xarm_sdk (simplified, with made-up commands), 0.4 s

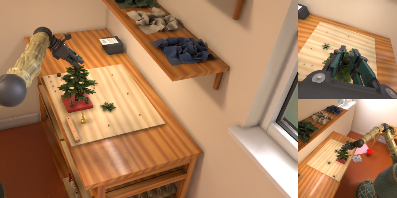R 734 100 1104, 68 18 -71, 25 -97 0, 21. Camera 699 -1456 2084, 21 77 -61, 98 -18 12
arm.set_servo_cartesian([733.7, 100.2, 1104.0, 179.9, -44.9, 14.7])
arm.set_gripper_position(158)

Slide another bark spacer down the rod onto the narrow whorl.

arm.set_servo_cartesian([733.4, 100.3, 1100.3, 179.9, -44.9, 14.7])
arm.set_gripper_position(4)
